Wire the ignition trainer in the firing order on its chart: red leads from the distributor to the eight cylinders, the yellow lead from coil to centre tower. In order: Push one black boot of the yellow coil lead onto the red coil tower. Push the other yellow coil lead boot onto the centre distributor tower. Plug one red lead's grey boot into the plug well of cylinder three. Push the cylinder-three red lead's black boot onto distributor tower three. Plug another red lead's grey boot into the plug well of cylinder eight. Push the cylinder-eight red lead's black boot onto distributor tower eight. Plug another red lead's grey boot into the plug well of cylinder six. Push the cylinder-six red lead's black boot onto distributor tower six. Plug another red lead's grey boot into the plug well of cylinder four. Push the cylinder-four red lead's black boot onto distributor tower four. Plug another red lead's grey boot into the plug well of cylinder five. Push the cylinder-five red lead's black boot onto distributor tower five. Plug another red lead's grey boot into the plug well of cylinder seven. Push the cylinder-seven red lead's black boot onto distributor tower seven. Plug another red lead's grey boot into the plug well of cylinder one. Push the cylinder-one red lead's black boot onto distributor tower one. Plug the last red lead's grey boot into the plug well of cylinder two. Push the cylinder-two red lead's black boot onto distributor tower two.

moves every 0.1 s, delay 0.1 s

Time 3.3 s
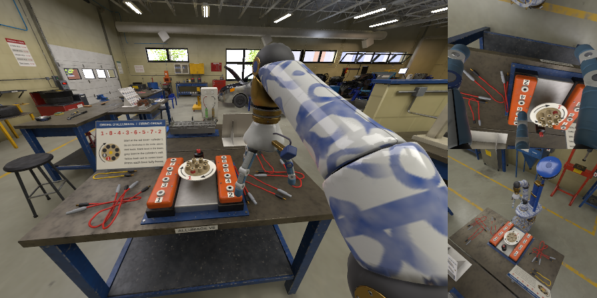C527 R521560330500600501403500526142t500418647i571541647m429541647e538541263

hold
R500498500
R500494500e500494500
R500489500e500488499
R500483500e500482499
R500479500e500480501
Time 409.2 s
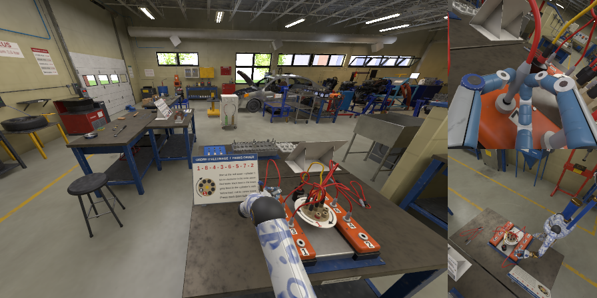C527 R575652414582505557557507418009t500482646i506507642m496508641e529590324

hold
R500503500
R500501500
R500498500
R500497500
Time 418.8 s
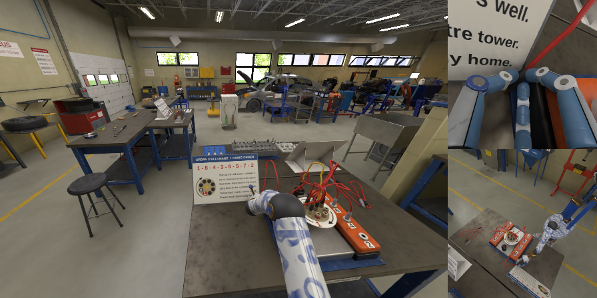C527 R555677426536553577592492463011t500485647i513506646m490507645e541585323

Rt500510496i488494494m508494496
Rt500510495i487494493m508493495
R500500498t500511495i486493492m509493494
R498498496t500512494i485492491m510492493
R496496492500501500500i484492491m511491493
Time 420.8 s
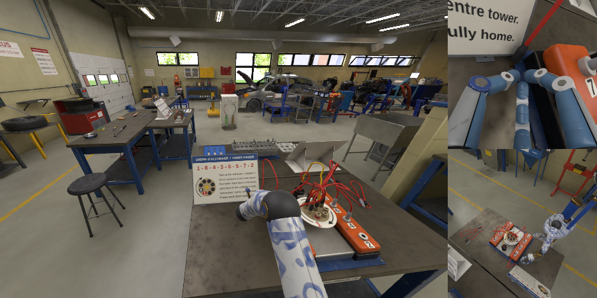C527 R550674413546554571586492450010t500487647i511506646m489507646e536578318

R507467515493492504500
R508467516492492504500t500499500
R510474519492492504500
R512482521493492504500
R514490523494492504500
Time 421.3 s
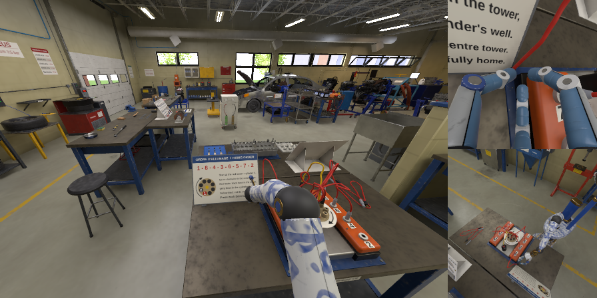C527 R553660421534565568592492462020t500482647i515509646m485509646e542572314

R515494523494492504500
R516495523493492504500
R516496521494493504500
R511498513497495503500
R504500505499498501500
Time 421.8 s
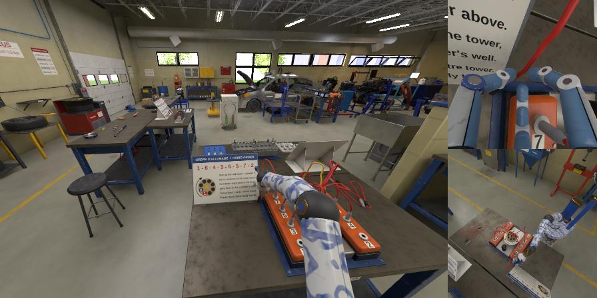C527 R561657433520575563597495476020t500482647i515509646m485509646e560582318

hold
hold
hold
hold
hold
R500501501
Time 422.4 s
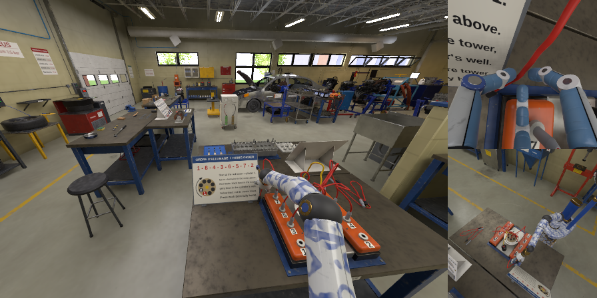C527 R561657434519575563597495477020t500482647i515509646m485509646e561582319

R500503503
R499505504
R499504504
hold
hold
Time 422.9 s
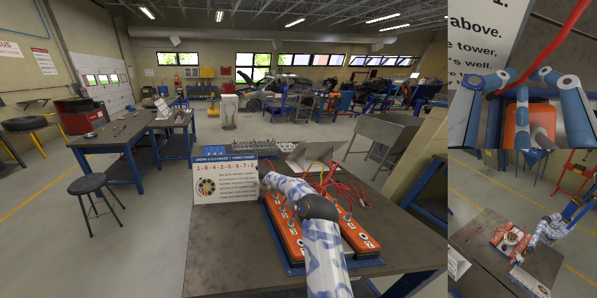C527 R561659435519575563597495477020t500482647i515509646m485509646e560585320

R500500500
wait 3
Rt500505500i496498500m504498500
hold
Rt500505500i496498500m504498500
Rt500505500i496498500m504497500
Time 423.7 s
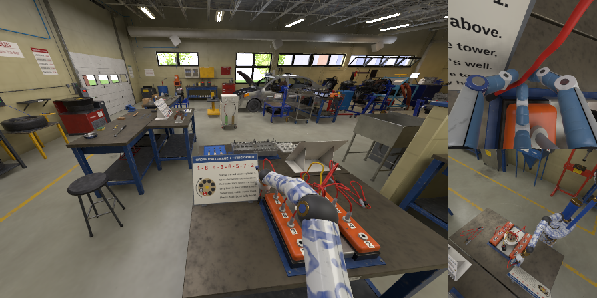C527 R561659435519575563597495477013t500486647i513507647m488507646e560585320

Rt500505500i496498500m504497500
Rt500505500i496497500m504497500
Rt500506500i495497500m505497500
Rt500507499i494497499m506496499
Rt500502499i493496499m503498499
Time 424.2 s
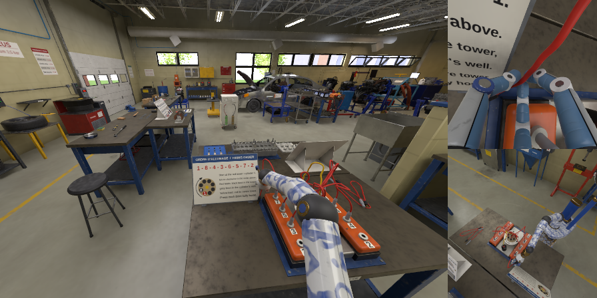C527 R561659435519575563597495477007t500490649i509506648m490507649e560585320

Rt500506497i496497498m505496497
Rt500511495i490494494m512492493
Rt500516492i485491489m518489489
Rt500518490i482489487m521487486
hold
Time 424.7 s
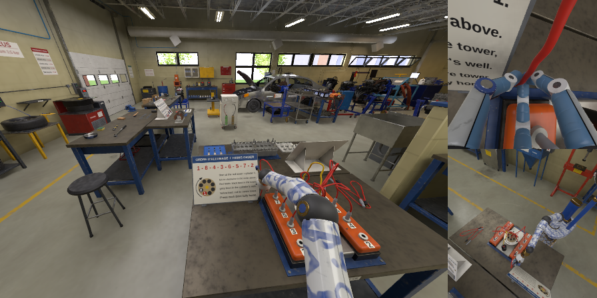C527 R561659435519575563597495477001t500492648i505504646m492506648e560585320

hold
hold
hold
hold
hold
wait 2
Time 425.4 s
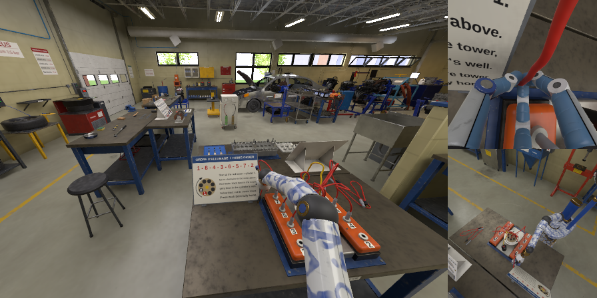C527 R561659435519575563597495477000t500492647i505504645m492506648e560585320

hold
R497495492
R494492484
R491490479500501500500
R490492478500503500500i485490490
R488496476499507500500
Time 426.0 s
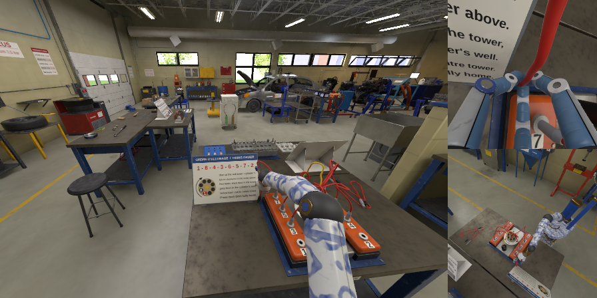C527 R559656430519575563597495477000t500492647i504503645m492506648e559578317

R486498473499512500500
R486499472500515500500
R487500472500516500500
R489502474499517500500
R491503478499517499500
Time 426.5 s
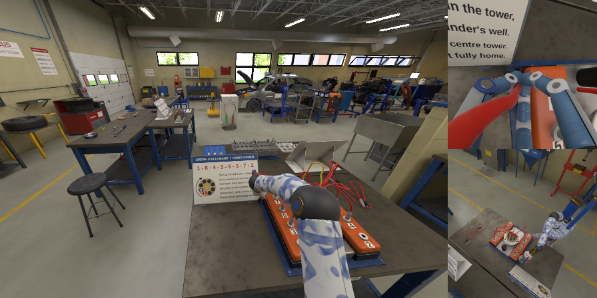C527 R552655415533575558589496455000t500492647i504503645m494507647e547567310

R492504479499518499500
R492503480500517500500
R495502487500511500500
hold
R500500499
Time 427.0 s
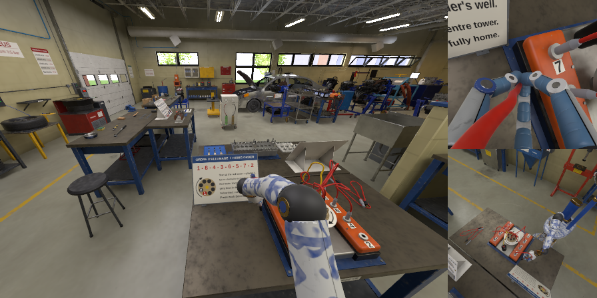C527 R549657406546575548575496435000t500492647i504502645m494507647e541567310

hold
hold
R494498495
R489496489
R487495486
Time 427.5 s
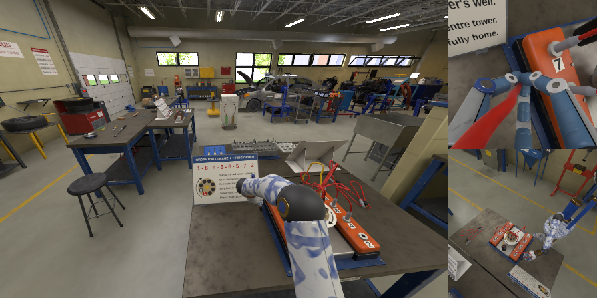C527 R548656404546575547575496434000t500492647i504502645m494507647e539565308

R487496485
R488499485
R488502484
R489503486
R491503489499500499500
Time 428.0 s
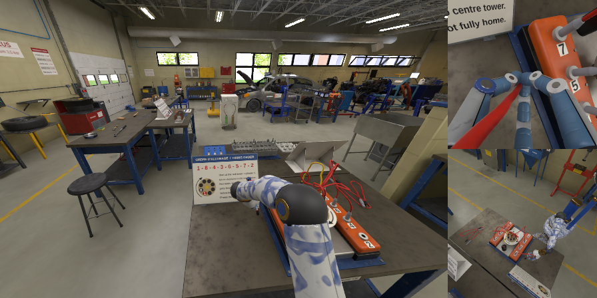C527 R541656396546575548575496434000t500492647i504502645m494507647e537562305

R495505495
R499506500
R501504501
hold
hold
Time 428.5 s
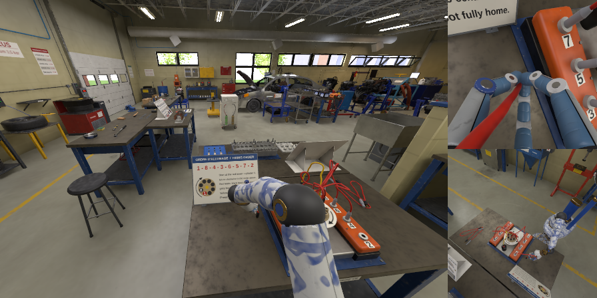C527 R540658394546576547575495434000t500492647i504502645m495507647e536563305

hold
hold
hold
R499501500t500515492i487493491m515487488
R499502500t500505496i496498496m506493494
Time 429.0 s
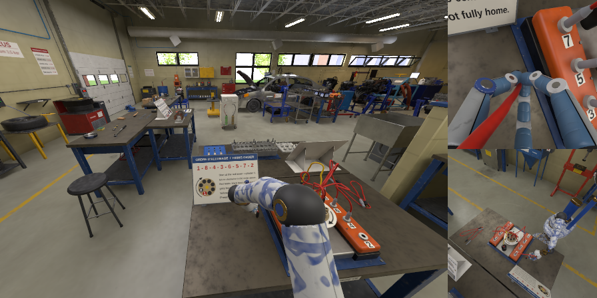C527 R540658394546576547575495434000t500492647i504502645m495507647e536563305

Rt500490498i510506500m492501498
R500501500t500483500i518511502m484506500
R500501500t500483500i517511503m482507501
R500501500t500487500
R499502497t500496500m494503501
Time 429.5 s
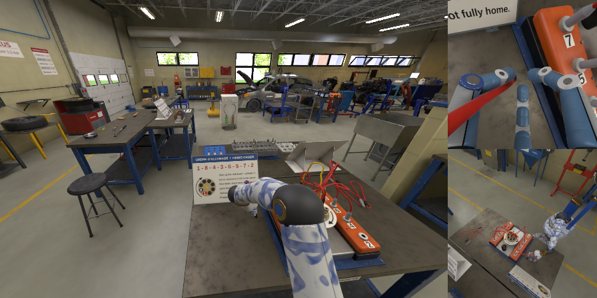C527 R540659394546576547575495434026t500477647i517510646m482511646e536563306

R498504493m499500500
R497508486t500502500
R496510481e491495494
R495512479
R494512478t500501500
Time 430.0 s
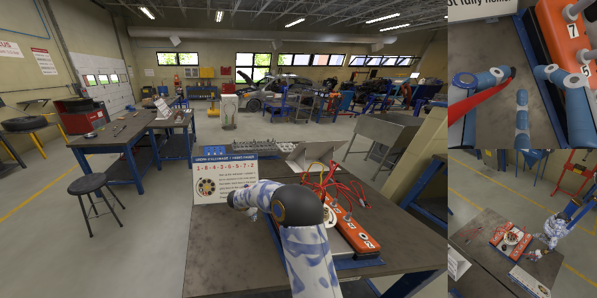C527 R538663388546575547575495434037t500474646i522513647m477513647e533561304

R495512478
R495511479
R496506486
R497502494
hold
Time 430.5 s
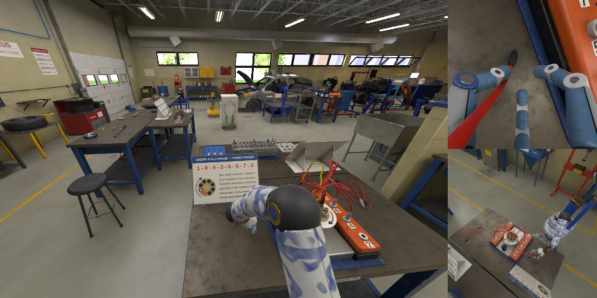C527 R537668379546576547575495434036t500474646i522513647m477513647e531560302

hold
R503502501495503508500
R506506502489507516500
R508507504487508520500
R506507504488509520500
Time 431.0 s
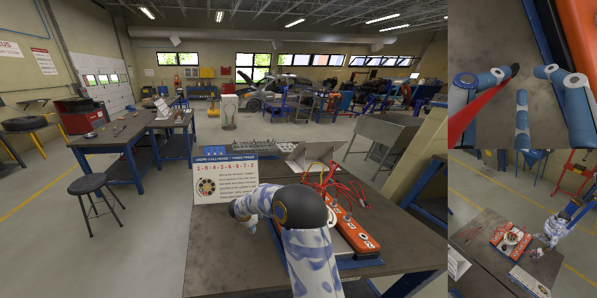C527 R538671379537586536571499430036t500474646i522513647m477513647e540561304

R503504505492513517500t500499500
R500503506495517514500
R497502508498521512500
R496501508500524510500
R495500508501525508500
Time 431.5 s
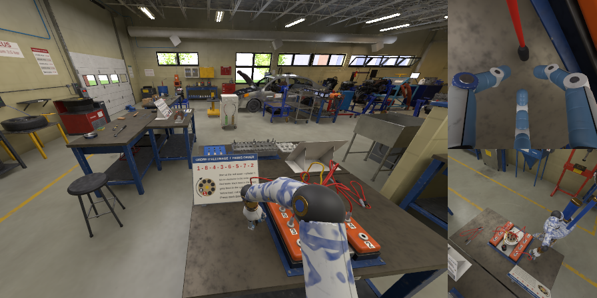C527 R538673382519596518546508412037t500474646i522513647m477513647e549566309

R494500509501525507500
R495500509501525507500
R496500509501524507500e506509507
R497500509502525506500e510510507
R499500510503525505500e506509506
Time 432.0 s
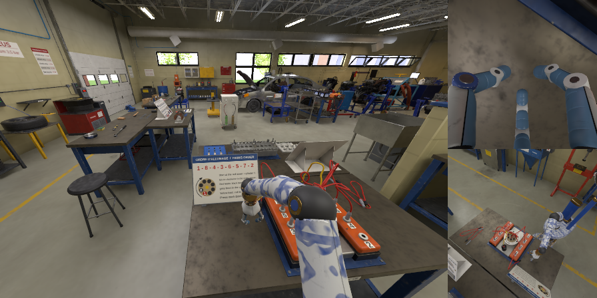C527 R535673386513598513501513401037t500474646i522513647m477513647e550571313

R499499511504525504500e502508505
R499499511503526503500e502509506
R500499511503526503500
R500500511503526503500e500508506
R499499511504525503500e501508506
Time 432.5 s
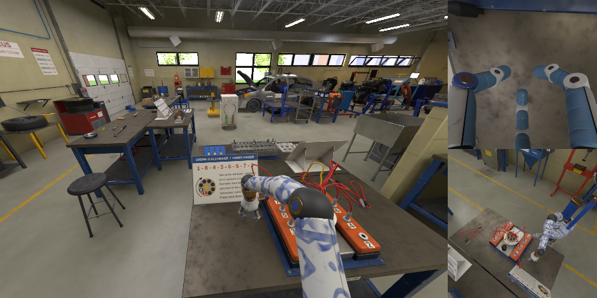C527 R534673392512599512455516412037t500474646i522513647m477513647e550575316

R500500511504524503500
R500500507502515502500
hold
hold
hold
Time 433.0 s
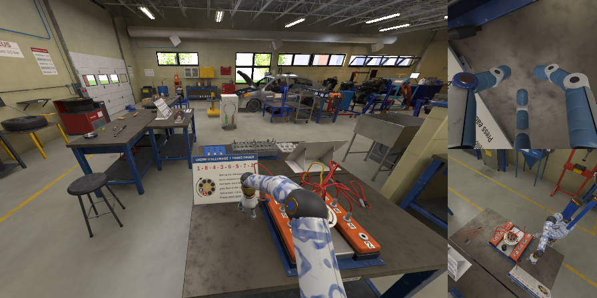C527 R534673395512598512432517428037t500474646i522513647m477513647e550578318

R502499502498491496500t500501500i497498499m503499499
R505498505496482492500t500506498i492495497m508496497
R505498506494478490500t500502500i497498499m503499499
R505498506494477490500t500506498i493496497m507496497
R506499506494477489500t500498501i504502501m497502501
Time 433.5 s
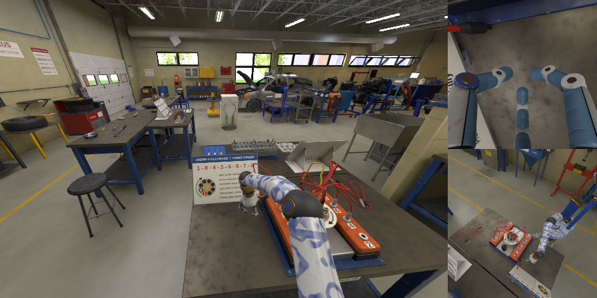C527 R536672397520597510454518413027t500477646i517510645m482511645e548581320

R506498507495477489500i504502502
R505498506495478490500m495502502
R506498506495478490500
R506498506495477489500
R505498506495477489500
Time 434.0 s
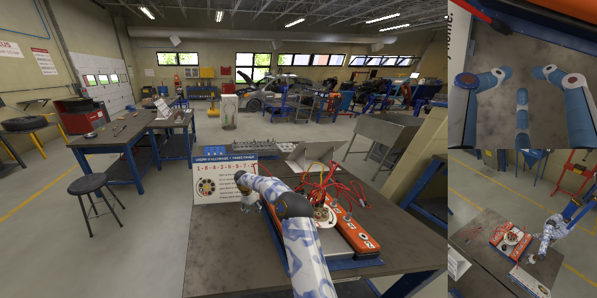C527 R539671400532594511492514401032t500475646i521512647m479512646e545584322

R505498505494478489500
R506499505494478490500
R506499506495478490500
R506498506495477490500
R506497506495478490500
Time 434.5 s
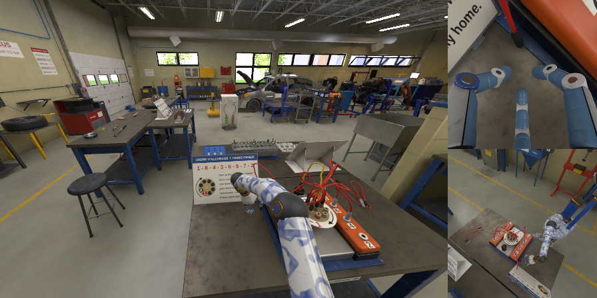C527 R543670404545587519538500407033t500475646i521512647m479512646e543585323

R506498505495478490500
R506498505495478490500
R506498505494477489500
R506498506494477489500
R506499506495477490500
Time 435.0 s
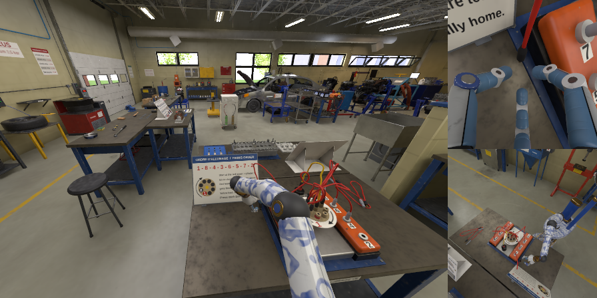C527 R546669407551581528567483428033t500475646i521512647m479512646e543584322

R506498505495478491500
R506498504495480491500
R504499503497487494500
hold
R500499500500499500500
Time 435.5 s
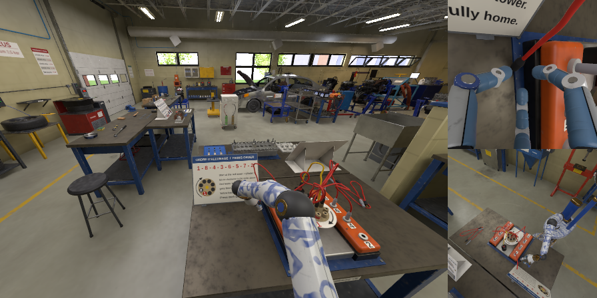C527 R548668410551576540584465458033t500475646i521512647m479512646e545581320

hold
R501501500
R507508504501500503500
R512515507501500506500
R513517508501500505500
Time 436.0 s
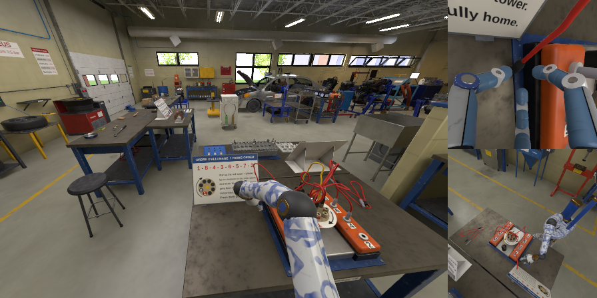C527 R551671412548578541586469458033t500475646i521512647m479512646e548582321

R511516507501500503500
R508513506501500502500
R507511505
hold
R503502501i502503501
